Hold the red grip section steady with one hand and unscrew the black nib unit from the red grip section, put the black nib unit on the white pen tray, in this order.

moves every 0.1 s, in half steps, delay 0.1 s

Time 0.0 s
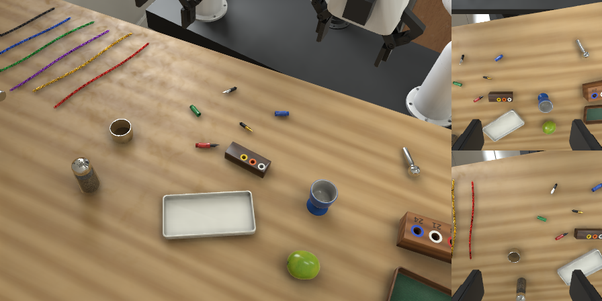C557 R477624399500600500585500447089e479562506 L552617372500600500585500447089e650563414

hold
R503506495500506500500 L493502495501496504500
R508516485500514500495 L484504490504492507487
R513526478500536500500 L475508482510480518500
R515532474500566500493 L469508479517468530480
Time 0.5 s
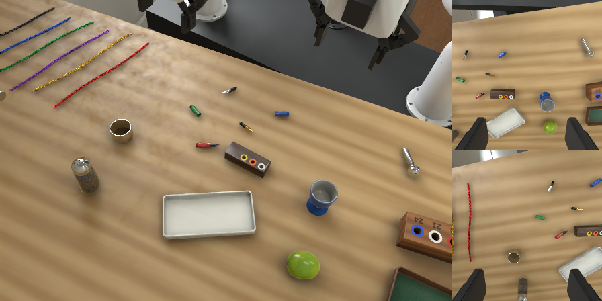C557 R479626397500600500581500441084e480562504 L550618371496600502587504451077e649563414

R514532473500590500500 L469508476522460539500
R515532471500600500495 L465506477528456542481
R513530476500604500500 L463508478532456541500
R513530476498604501495 L464506476536456540482
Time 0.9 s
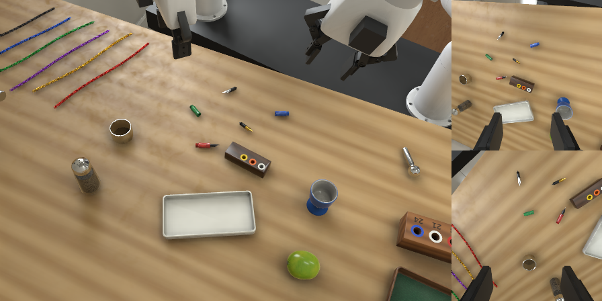C557 R481633391500600500529500404074e485561498 L542620367469594513592533480050e652564414

R513530476498604501500 L464508476539458540500
R512530477500602500494 L464508476542462538481
R513530476499604498500 L467506476544464536500
R513532476500604500495 L467506476547466534500
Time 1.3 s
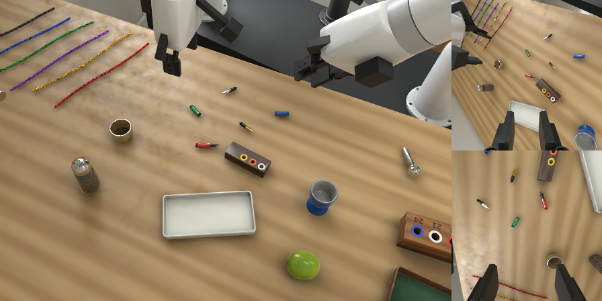C557 R484639386500600501455501411063e488561492 L535621362441577525580556519023e654564413

R513530478498604501500 L469506479539474527500
R512530477498606501495 L472508479527484519500
R512530480497604500500 L481504487515492511500
R513532478499604498495
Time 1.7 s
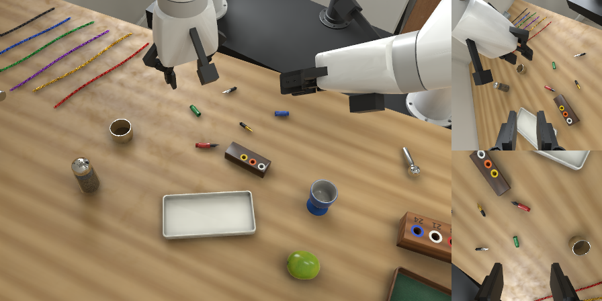C557 R487646382500600500406500466053e491562487 L529622357425559531566561544022e652564408

R512532480500604500500
R512532480500604500495
R510532481498604501500
R510534481498604501495e521508475
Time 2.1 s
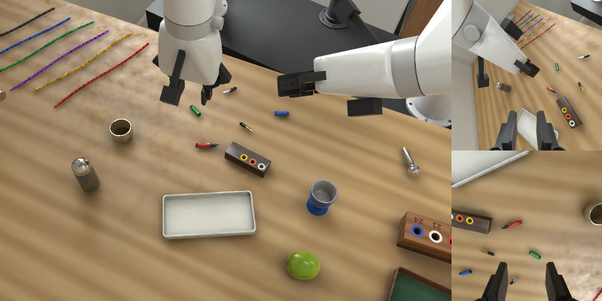C557 R489652377500600500408500540043e494563481 L528622357424557531565561546022e651563408

R511536483500604500500
R509536482500606500495 L500500500
R506542482498602501500
R511550483498594501500
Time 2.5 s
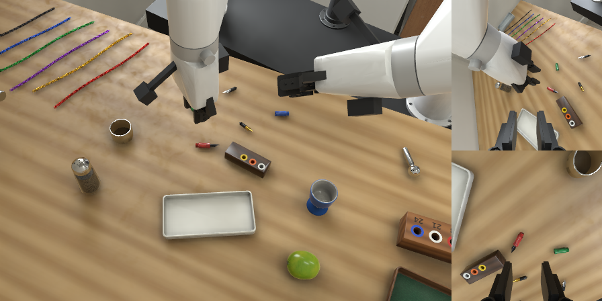C557 R491660374500600501461499592032e498565475 L528622357424557531565561546022e651563408

R511552488499568498500
R502546493499534498500
R499528496
R502512499
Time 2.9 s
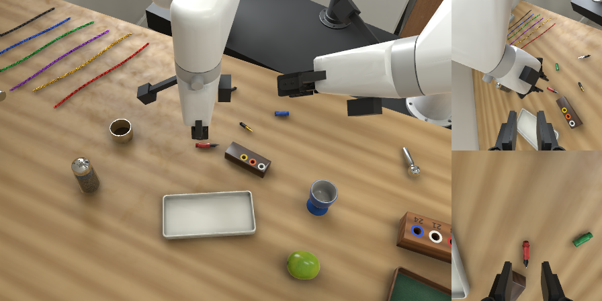C557 R492670371500600500501500600032e501568470 L528622357424557531565561546022e651563408

hold
hold
R502502499
R502508499
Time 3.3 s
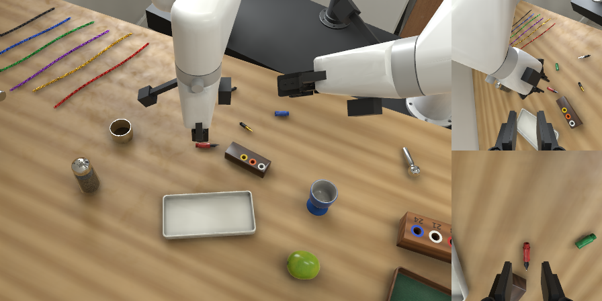C557 R493670371500600500500500600032e502568469 L528622357424557531565561546022e651563408

R502520499
R501538502501500502500
R501554502
R501552502
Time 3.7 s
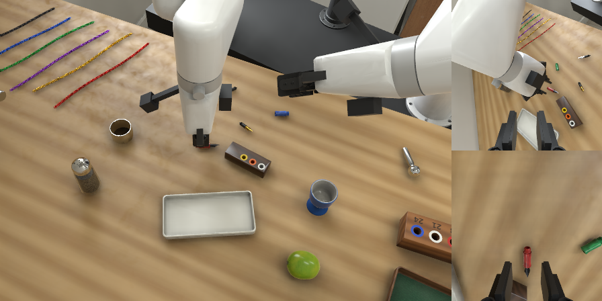C557 R493676371500600500500500600032e503569467 L528622357424557531565561546022e651563408

R497536500
R499520498
R501514502
hold
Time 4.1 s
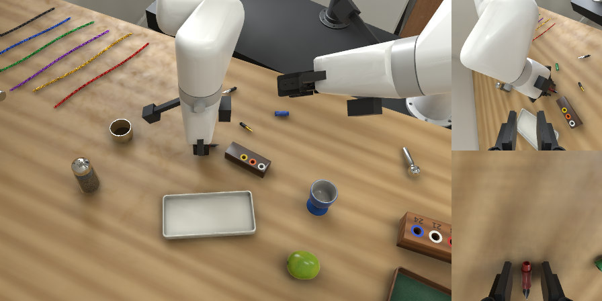C557 R493683371500600501500499600032e504571463 L528622357424557531565561546022e651563408

hold
hold
R502500499500502500468
hold
hold
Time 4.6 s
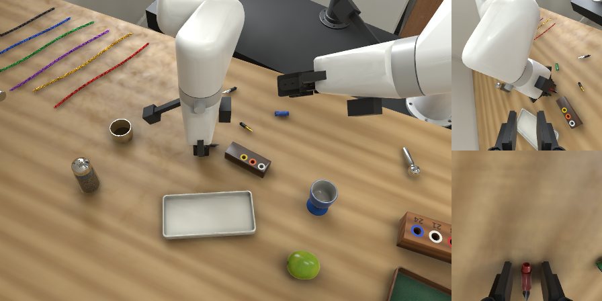C557 R493683371500600500501500600032e504572463 L528622357424557531565561546022e651563408

hold
hold
hold
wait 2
R500492500 L494504502
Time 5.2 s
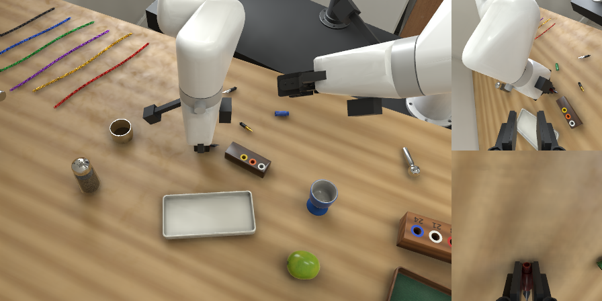C557 R493683371500600500501500600011e504572463 L528622357424557531565561546022e651563408

R500482500499500498500 L488510505
R500458500497502497500 L475518511
R498438501498506491500 L466524516
R500426500492514475500 L453534522
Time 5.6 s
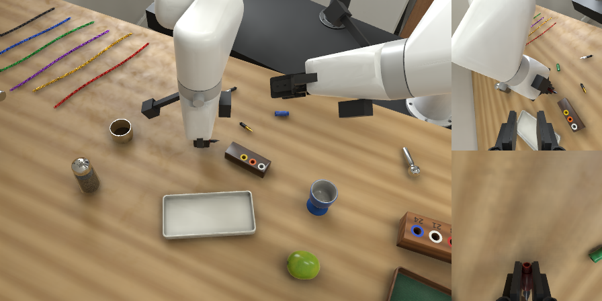C557 R493678371501600499502501600011e503570465 L525625358424557531565561546022e649563407

R499426498489524459500 L447540521
R498430501488530452500 L441544523
R501428502490530448500 L443542522
R497430503491528450500 L450540521
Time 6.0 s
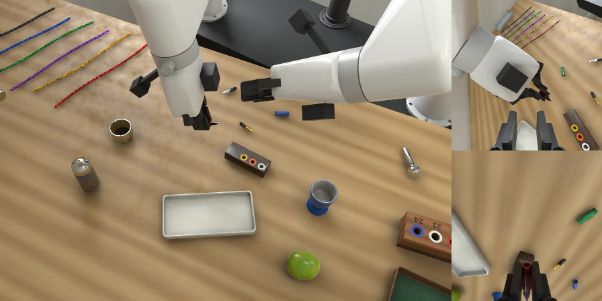C557 R493662371527596489520505598011e496566474 L514633363424558531565561546022e638561405

R494434502494526453500 L459530516
R495444504496518464500 L473520512
R494458502499510477500 L482512507
R497476500 L493506501
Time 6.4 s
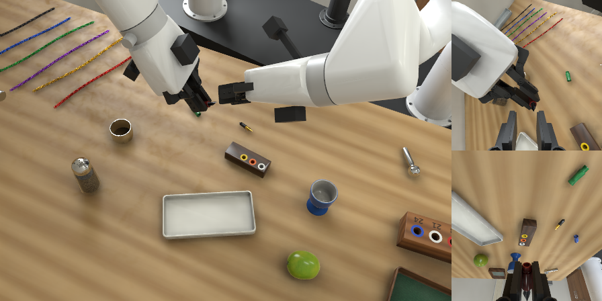C557 R492650372551583479536501593011e491563480 L506639366424558531565561546022e628561405

hold
hold
hold
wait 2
L498504501
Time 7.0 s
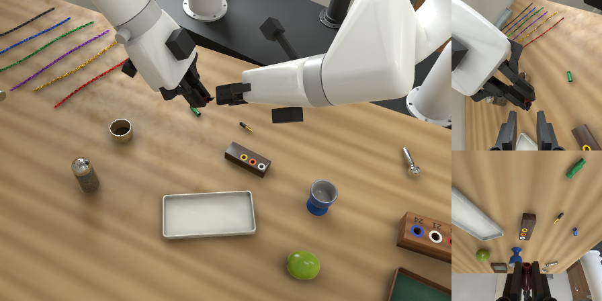C557 R492648372553582479537500593010e490563481 L505639366424557531565561546022e627561405

L493508504
L482516507498498501500
L475520511500498503500
L476520512
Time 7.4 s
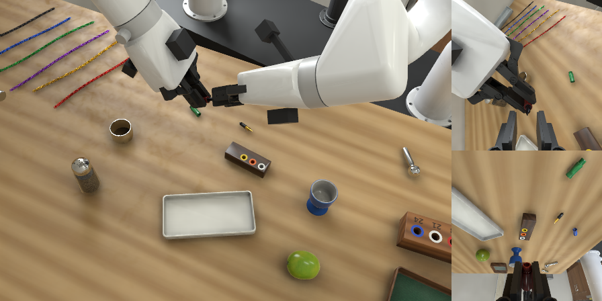C557 R492648372553582479537500593010e490563481 L503642367424557530564561546022e625562405

L481516508
L488508505
L494506502500500500478
hold
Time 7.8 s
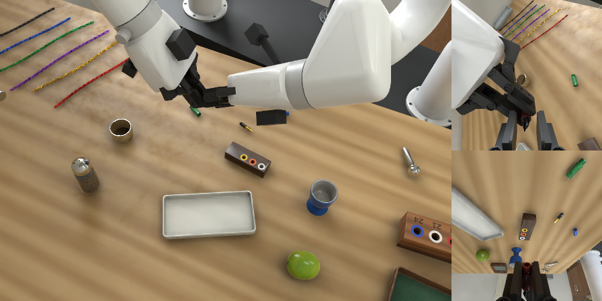C557 R492648372553582479537500593010e491563481 L499645369423557530564562546022e620562406

hold
hold
hold
hold
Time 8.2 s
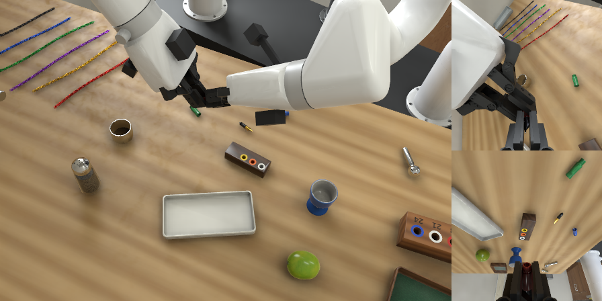C557 R492648372553582479537500593011e490563481 L499645369423557530564562546006e620562406

L500500500506496498500
L500500500537472485500
L500500500570448472500
L500500500587436466500
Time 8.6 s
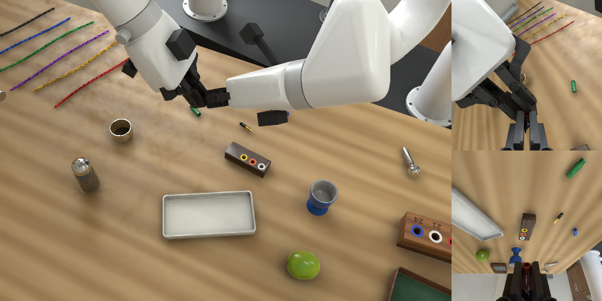C557 R492648372553582479537500593011e491563481 L499645369423557530561548564006e620562406

L500500500591432465500
L500500500591432465500
L500500500591432465500
L500500500592432464500
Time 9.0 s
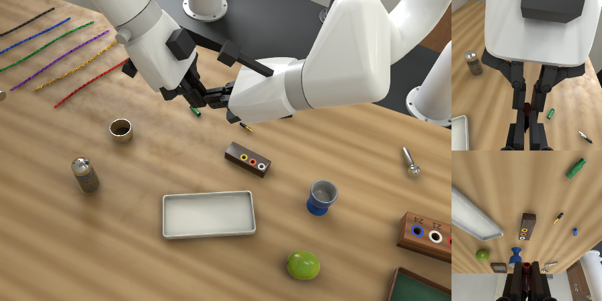C557 R492648372553582479537500593011e490563481 L499645369423556530523481595005e620562406

L500500500591434462500
L500500500590434464500
L498500501591432465500
L500500500591432465500
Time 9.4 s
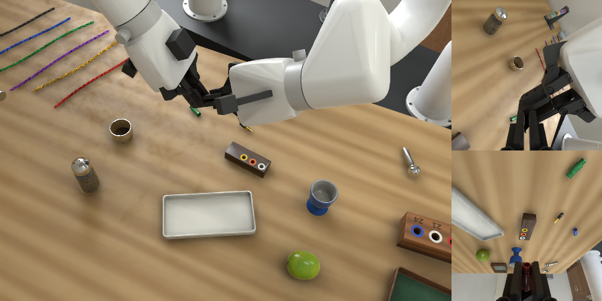C557 R492648372553582479537500593010e490563481 L499645369424557530470427561005e619562406

L500498500590434464500
L500498500591432462500
L498498501592432464500
L500500500591432465500
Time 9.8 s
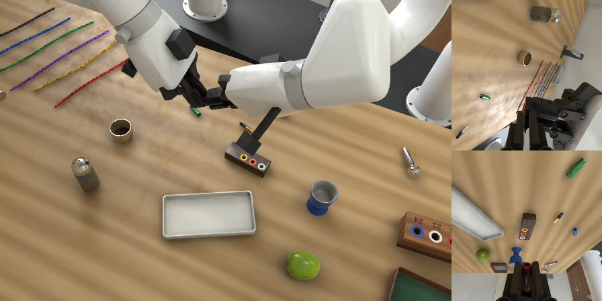C557 R492648372553582479537500593010e490563481 L499645369424557530437424484005e620562406

L500500500591434465500
L500500500591432465500
L500500500592432464500
R501500502 L500498500591432462500
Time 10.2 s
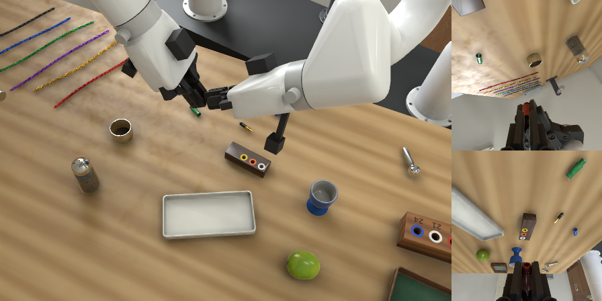C557 R492648372553582479537500593010e490563481 L499645369423557530449474418005e620562406

L499498498590434464500
L500498500591432465500
L500500500591432465500
L500500500591432465500
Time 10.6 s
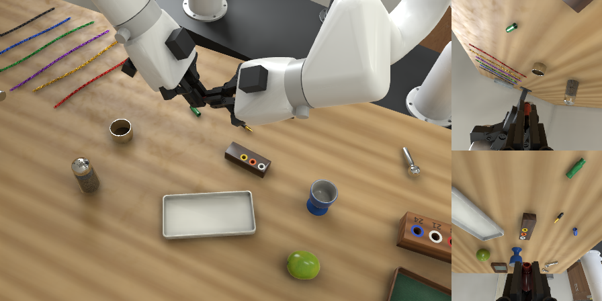C557 R492648372553582479537500593010e490563481 L499645369423557530495542409005e620562406

L499500498591432465500
L499500498591434465500
L499500498587438466500
L499500498554460478500
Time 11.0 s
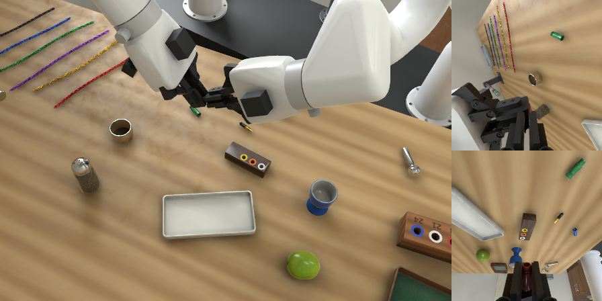C557 R492648372553582479537500593010e490563481 L499645369424557530545581463005e620562406

L500500500519484492500
hold
hold
L499500498500500500513
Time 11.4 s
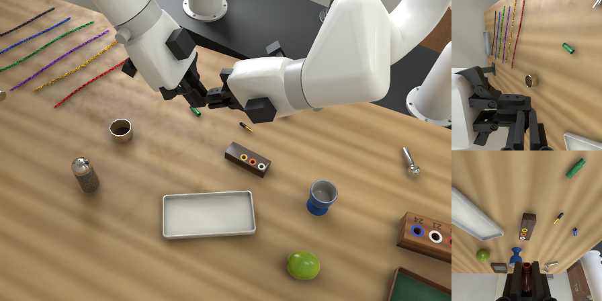C557 R492648372553582479537500593010e490563481 L499645369424557530554582482005e620562406

hold
hold
hold
L501502502494504502500
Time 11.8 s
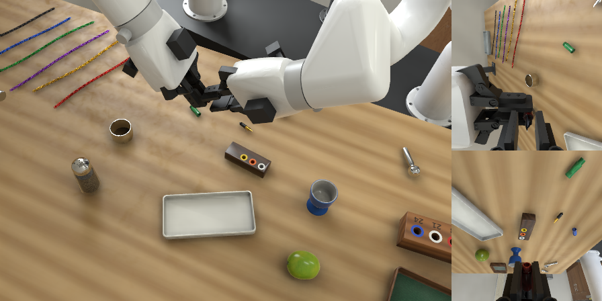C557 R492648372553582479537500593010e490563481 L499644368424557530554582482019e619562405

L501502502463526515500
L501500502430552528500
L500500500413564534500
L500498500410566536500
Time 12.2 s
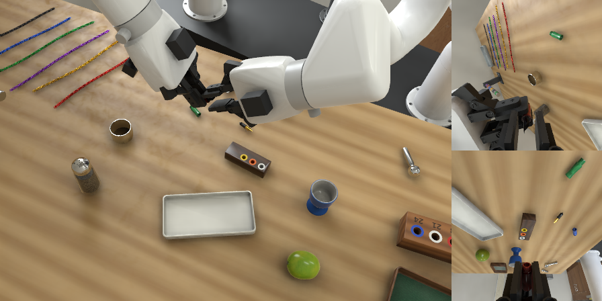C557 R492648372553582479537500593010e490563481 L499645369423557530534575444019e620562406

L500500500410566536500
L500500500409568535500
L500500500409568535500
L498500501409568535500
